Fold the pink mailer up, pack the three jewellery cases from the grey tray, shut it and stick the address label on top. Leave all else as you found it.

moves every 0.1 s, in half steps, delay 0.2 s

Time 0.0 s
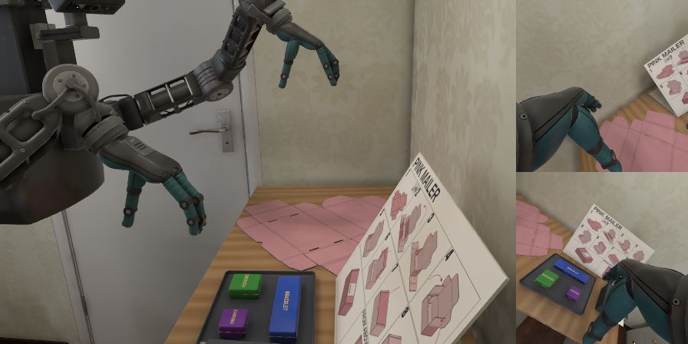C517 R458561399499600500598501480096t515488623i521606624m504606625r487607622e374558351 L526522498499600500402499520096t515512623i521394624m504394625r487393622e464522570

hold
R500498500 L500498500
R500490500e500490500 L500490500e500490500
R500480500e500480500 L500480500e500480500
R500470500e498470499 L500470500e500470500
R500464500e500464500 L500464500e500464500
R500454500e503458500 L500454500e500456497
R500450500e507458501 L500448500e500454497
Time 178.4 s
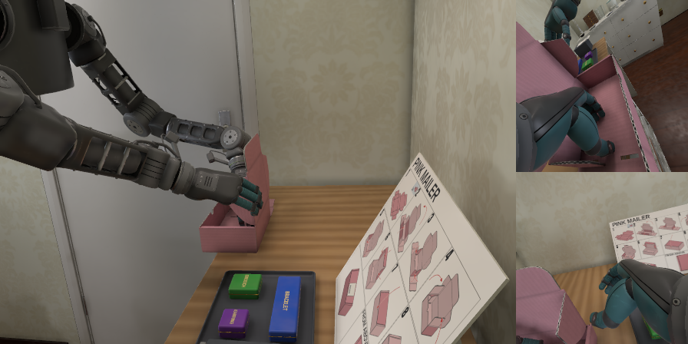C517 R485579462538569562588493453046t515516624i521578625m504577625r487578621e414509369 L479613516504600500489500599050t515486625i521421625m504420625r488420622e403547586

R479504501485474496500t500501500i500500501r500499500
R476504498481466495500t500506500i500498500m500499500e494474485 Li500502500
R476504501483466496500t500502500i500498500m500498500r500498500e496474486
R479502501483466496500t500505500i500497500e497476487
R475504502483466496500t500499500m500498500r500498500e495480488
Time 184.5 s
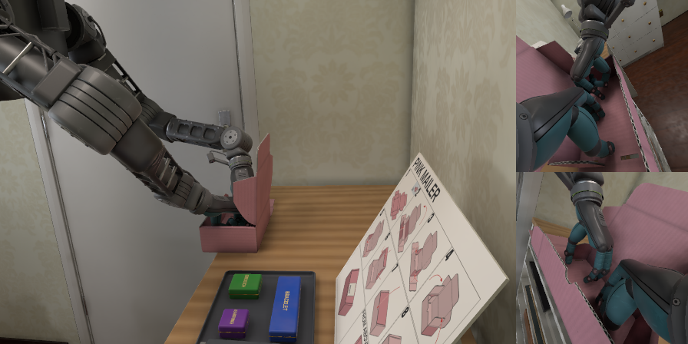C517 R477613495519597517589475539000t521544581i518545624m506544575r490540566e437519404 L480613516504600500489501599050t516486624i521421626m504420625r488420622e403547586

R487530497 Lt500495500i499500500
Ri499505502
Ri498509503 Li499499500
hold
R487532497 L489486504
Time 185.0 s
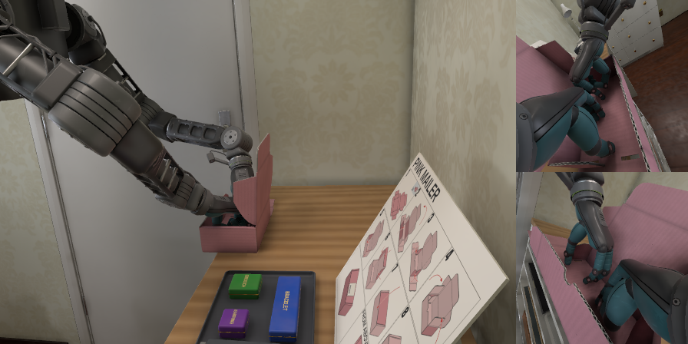C517 R478614495520596517588475539000t521543581i518543623m506544575r490540566e437519404 L480613516504600500489500599050t515486625i521421626m504420625r488420622e403547586

R487530497i498508503 L480456509
R490528497i498509503 L477422515t500499500
R491526498i498510503 L477408531497498500500t500503500i501500500
R490524497i498509503 L484412538493488499500t500502500i501502500m500502500r500502500
Ri498510503 L490440541487476500500
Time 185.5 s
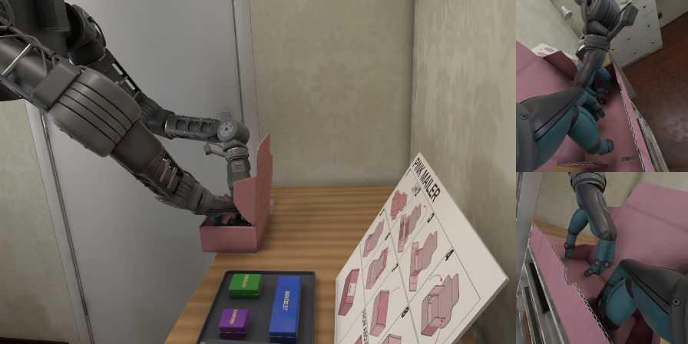C517 R478614495520596517588475539000t521544581i518544623m506544575r490540566e437519404 L476602518504600500489500599047t515482625i520420626m504420625r488420622e400545593

Ri498510503 L489470538484468500500t500496500m500501500r500504500
Ri498510503 L493484533482464500500t500486498i500507499m500503499
Ri498510503 L496488530482462500500t500496499i500503499m500501499r500504500
L496490530483462499500t501488497i500509498m500506499
Ri498510503 L494492529486462499500t500505501i500500501m500503501
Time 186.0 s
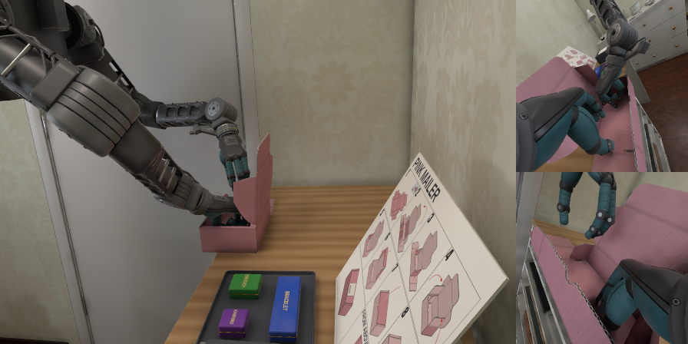C517 R477613495519597517589475539000t521544581i517547624m506544575r490540566e437519404 L474590527505599489466512593037t515476624i521425625m504423625r488424622e388544602

L490494528487462497500i500500501
Ri498511503 L487496525490462497500i500497501m500499501
L484498526493460496500
L482500524495460496500t500503500i500498500r500498500
L481502523497460497500m500499500e427518469
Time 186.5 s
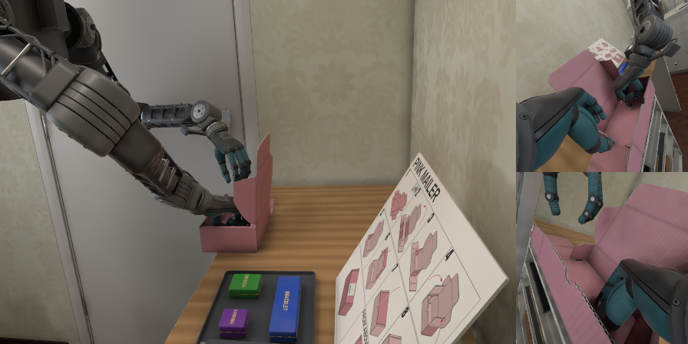C517 R477613495519597517588475539000t521544581i517547624m506544575r490540566e437519404 L473588534513597480438523575038t515479625i521427626m504426625r488426622e373544604

L485502519498468499500r500499500
hold
Ri498509502 L499500504501494498500
hold
Ri498510503
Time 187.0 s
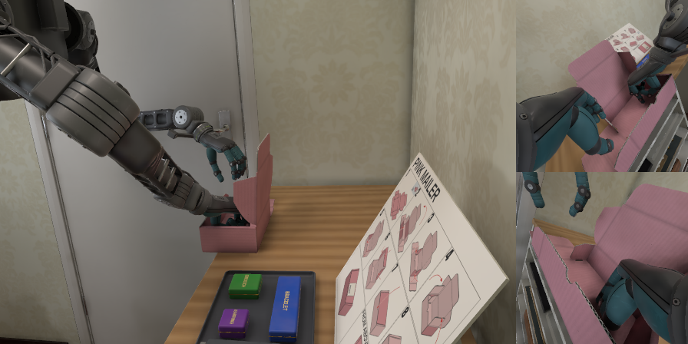C517 R477613495519597517588475539000t521544581i517547624m506544575r490540566e437519404 L470588538519596482421526556041t515482625i521425626m504425626r488424622e361547599

Ri497514504
Ri498510503
Ri498512503
L496502502
Ri497514503
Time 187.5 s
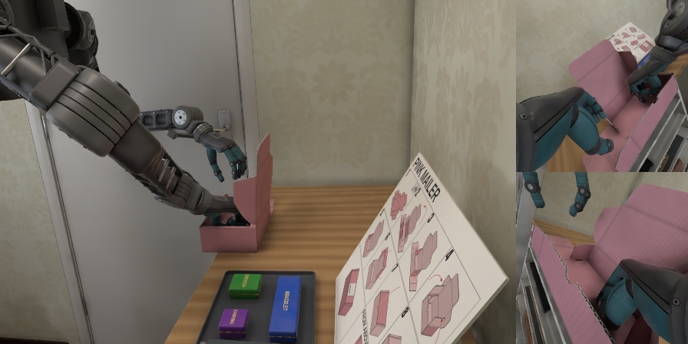C517 R477613495519597517588475539000t521544581i517548624m506544575r490540566e437519404 L470588538520596483421526556041t515482625i521425626m504425626r488424622e361547599

Ri498509502
Ri497513503
R496524499i499505502
Ri499504502
Ri499502502 Le491512477
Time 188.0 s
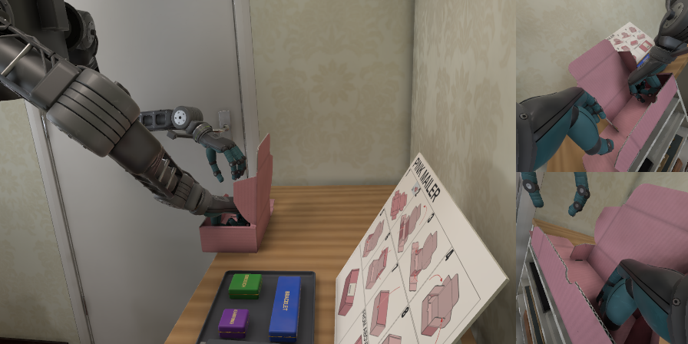C517 R477614495520597517588475539000t521544581i517548623m506544575r490540566e437519404 L470588538520596483421526556041t515482625i521425626m504425626r488424622e361547599

Le481524451
Ri499501501 L496504499e477532434
Ri499500500 Le479530428
Ri500498499 Le481528425
Le487524422
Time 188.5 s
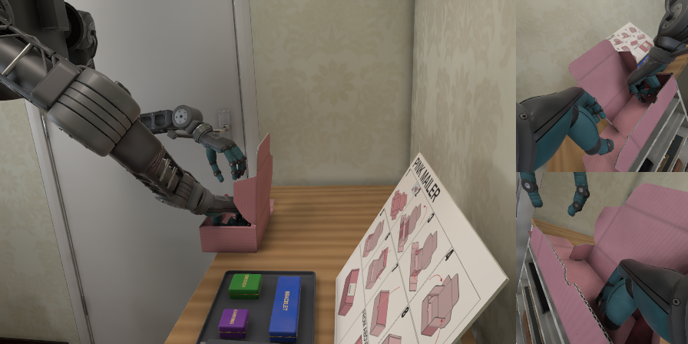C517 R478613495520597517589475539000t521544581i518545623m506544575r490540566e437519404 L470588538520596482421526556042t515482625i521425626m504425626r488424622e357552587

Ri500498499 L496502502e488522420
Le492518418
R487526497i500498499 Le495512437
Ri500497499
hold
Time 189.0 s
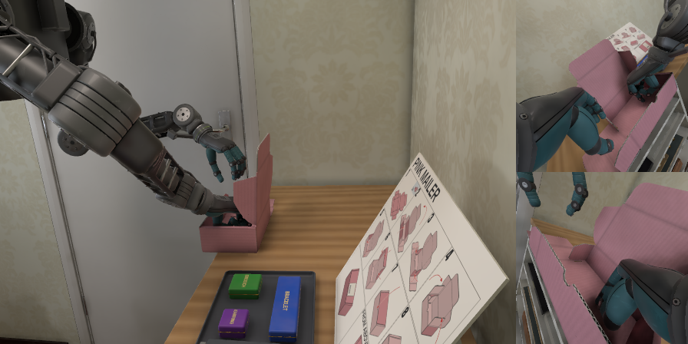C517 R478614495520596517589475539000t521544581i518543622m506544575r490540566e437519404 L470588538520596482421527556042t515482625i521425626m504425626r488424622e354557568

Ri501496499
R485526496
Ri500498499
L493506512497500495500t500501500i500499500m500499500r500499500
Rt500501500 L486512533491500482500e463482548
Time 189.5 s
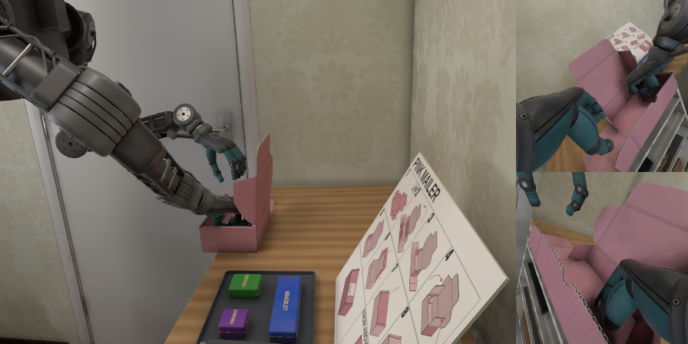C517 R478614495520597517589475539000t521543580i518543623m506544575r490540566e437519404 L470588538520596482421526556042t515482625i521425626m504425626r488424622e354557568

Ri500499499 L476526532488500474500i500499500e447472558
L466544506486500476500i500499500r500499500e445474538
R488526495i500501500 L468560482488500483500e461484509
L478566482493500489500e483494502
Ri500501500 L489558491
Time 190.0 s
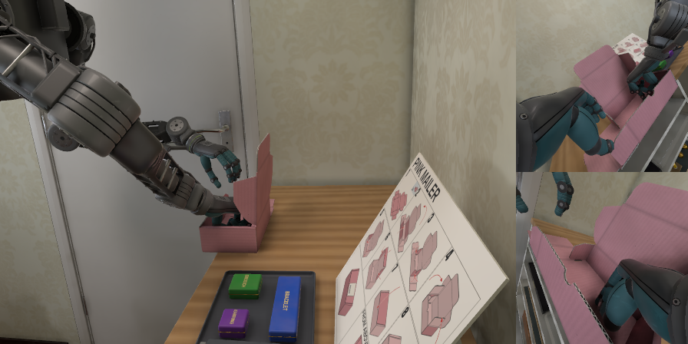C517 R478614495520596517589475539000t521543581i518543623m506544575r490540566e437519404 L465596540536590474427544552043t515483625i521424626m504424626r488423622e344552576

Ri499502500 L494544495
Ri499502501 L496526499
Ri499503501 L497514500
hold
Ri499504501
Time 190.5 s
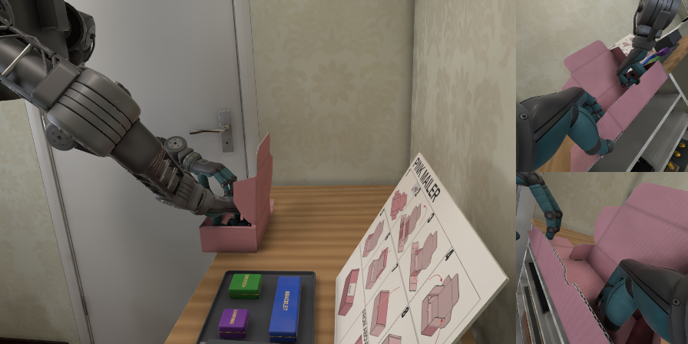C517 R478614495520596517588475539000t521543581i518544623m506544575r490540566e437519404 L464605539538588473428547552044t515483625i521424626m504424626r488423622e344552576

Ri499505502
hold
hold
Ri498507502 L523500503498504499500t500495499i500503499m500502499r500503500
R490526497i498508502 L549500504497510497500t501487498i499507499m500504499r500504500
L561494496495520496500t500495500i500503500m500502500
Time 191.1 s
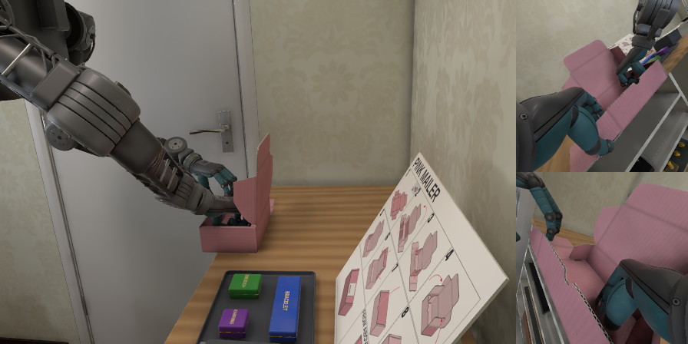C517 R477614495520596517588475539000t521544581i518545624m506544575r490540566e437519404 L465605539538588472429547552043t515482624i521424625m504424625r488423622e346553576

L548490483494528495500t501489498i500506499m500504499r500504500
Ri498509503 L537486471495534493500t499504501i500498501m500500501r500500499
Ri498507502 L528486463498536496500t499506500i500497500m500498500r500498500
Ri498509503 L519488458500536500500t499509501
L510492456502536504500t499507500i500497500m500497500r500497500
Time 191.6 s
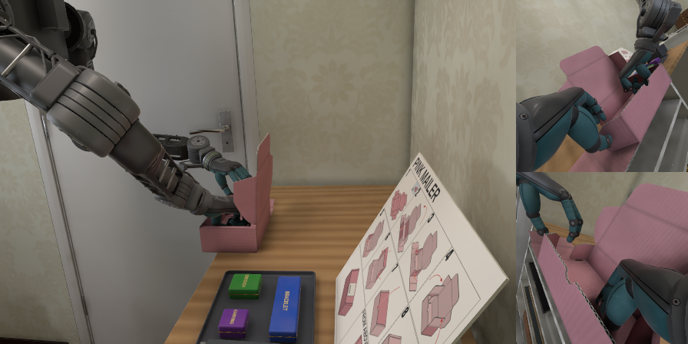C517 R477614495520597517588475539000t521544580i518545624m506544575r490540566e437519404 L477603533533586460445552566036t515479624i521428625m504427625r488427621e364555581

L503496456502534510500i500498500
Ri498510503 L499498457502530517500t500502500i500498500r500498500
R494524498i498511503 L495500462502528523500t500499500m500499500
L491500467500524526500t501498500
Ri497511503 L484502469497520529500t501496500
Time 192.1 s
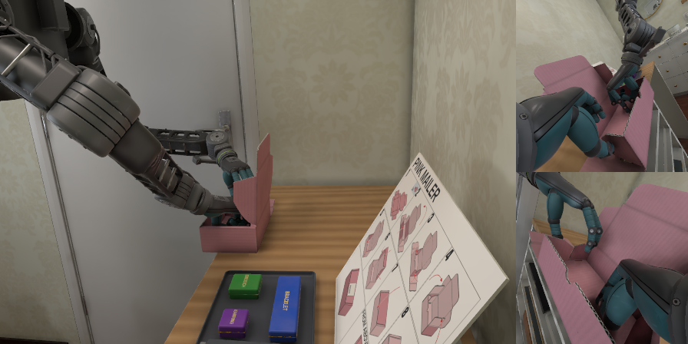C517 R477614495520597517588475539000t521544580i518546624m506544575r490540566e437519404 L478602522512588455461546580048t514487624i521424625m504424625r488424622e380555583

Ri497512503 L479504469495516532500
L473504473490514534500t502495500
L468504479490512531500
Ri497512503 L478502489492508519500
Ri497513503 Lt502498500
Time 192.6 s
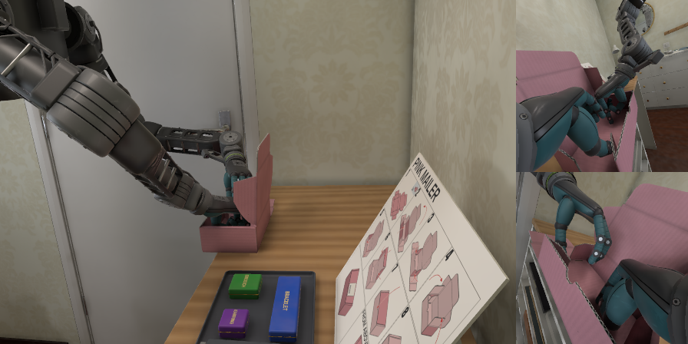C517 R477614495519597517589475539000t521544580i517547624m506544575r490540566e437519404 L471602515480584450462540583044t514483624i521424625m504424625r488423622e390554581

R496524499 L497500500499500502500
hold
Ri497513503
Ri497514503
Lt501500500
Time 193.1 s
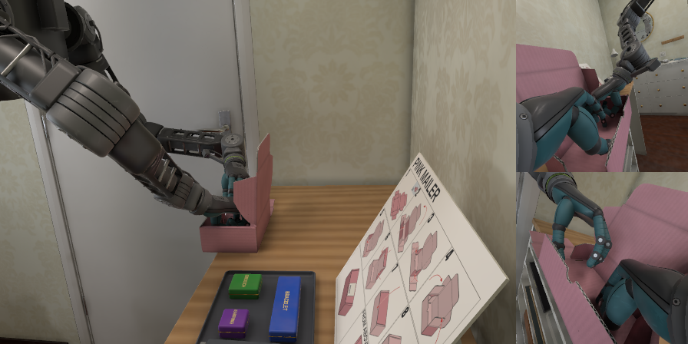C517 R477614495519597517589475539000t521544580i517547624m506544575r490540566e437519404 L470602515478583449462541583042t515481624i521424625m504424625r487423622e390554581

hold
Ri497515503 L500500503501498498500t501501500
L514498511504494485500
L525494523507488472500m500501500
L527494533508484465500
Ri497516504 L521494538504480464500t500499500m499500500r500501500
L514496543501476467500i500501500m500501500
L509496546497472472500t499500500
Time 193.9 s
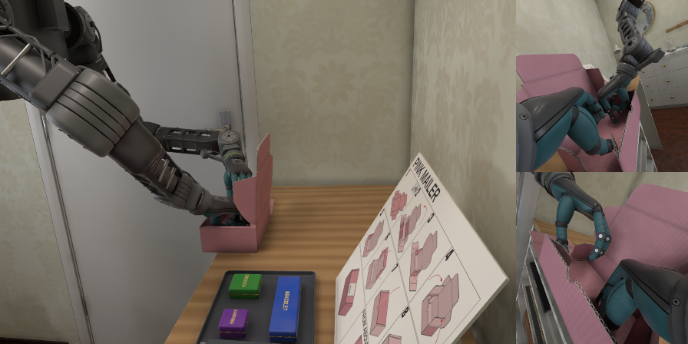C517 R477614495519597517589475539000t521544580i517547624m506544575r490540566e437519404 L476601519499588452463544582043t516482624i521424625m504424625r487423622e384554583

Ri497515503 L502496548496468476500
L493496549494464479500t500502500i500499500m500499500r500499500
R497522500 L479498547493462484500
R498522499 L468500541494464485500t500502500i500498500m500498500r500498500
Ri497515503 L460502532501468480500m500498500
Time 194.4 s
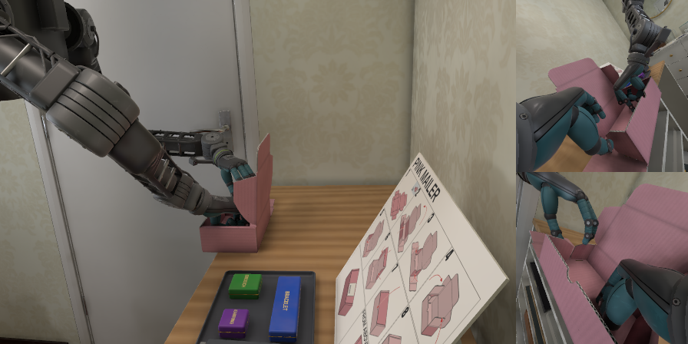C517 R477614495519597517589475539000t521544580i517548625m506544575r490540566e437519404 L478600531531583453453556568043t515482624i521424625m504425625r488424622e365556581

L457506521509472474500t500502500i500498500m500498500r500498500
L454508514514474470500e414488453
L456508513514476470500t500502500i500498500m500498500r500498500e424484460
Ri497515503 L460512517514476470500e436484458
L465518520514478470500t500503500i500497500m500497500r500497500e449488445
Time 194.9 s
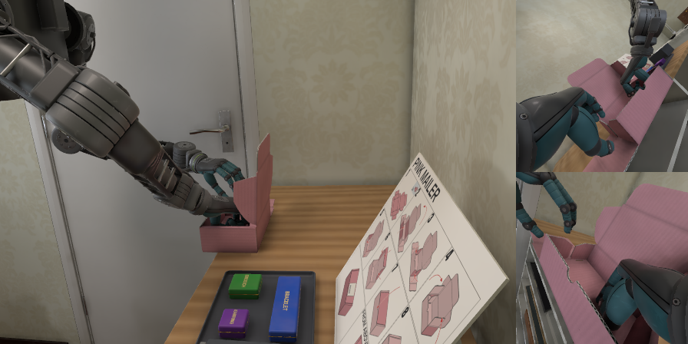C517 R476614495519597517589475539000t521544580i517548625m506544575r490540566e437519404 L468600538561574470450564558048t515485624i521422625m504422625r487421622e344553571

Ri497516503 L478528533513480472500i500498500e475496446
L490536544509486474500i500498500m500498500r500498500e501506449
L498532543505490481500e515510460
L500522528503494487500e514508473
L500512516501496493500e510504488
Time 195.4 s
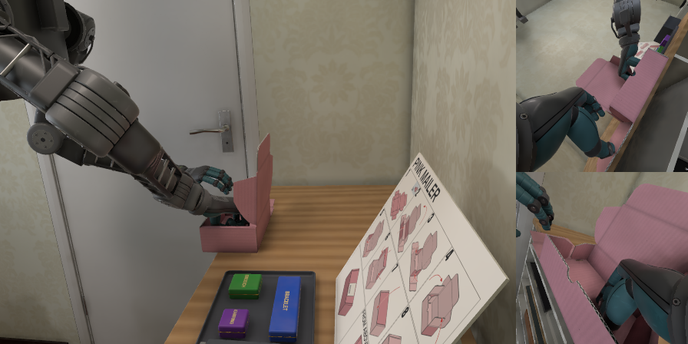C517 R476614495519597517589475539000t521544580i517548625m506544575r490540566e437519404 L464606545578560486456570556053t515487624i521419625m504419625r487419622e338553559

L499506507501498496500
hold
hold
hold
hold
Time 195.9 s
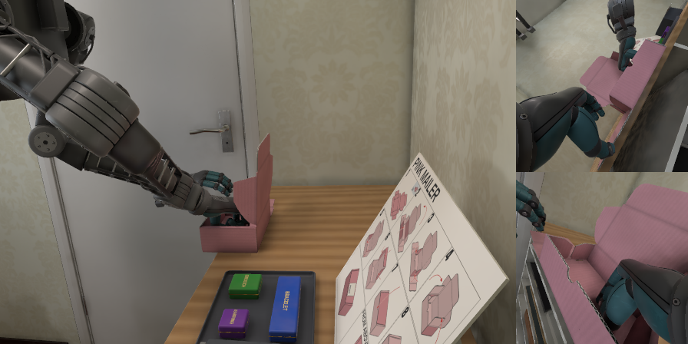C517 R476614495519597517589475539000t521544580i517548625m506544575r490540566e437519404 L464608548582556489458572555054t515487624i521419625m504419625r487418622e340553557

L506526502
L517546501
L542534496
L557504490t500501500i500499500m500499500r500499500
Ri497515503 L549468488504502498500
L525444489507506498500t500503500i500497500m500498500r500497500e493498528
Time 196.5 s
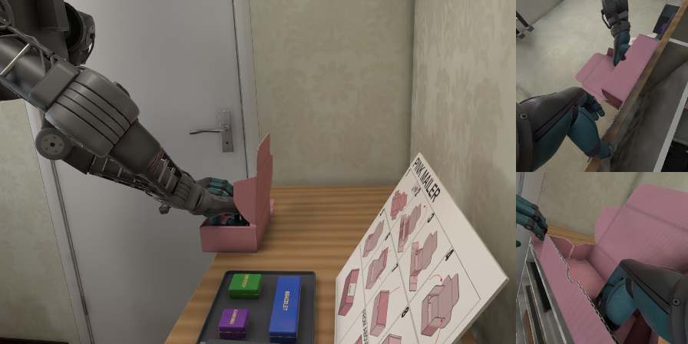C517 R476614495519597517589475539000t521544580i517548625m506544575r490540566e437519404 L469614548582556489458572555054t515487624i521419625m504419625r487418622e349557555

L507430488507512498500i500498500m500498500
L507426482505518497500t500503500i500497500m500497500r500496500
L510428472501524498500m500497500e501492574
L512434463499528504500t499502500i500496500m500496500r500497500e516490591
L513442456498532509500r500498500e532488596
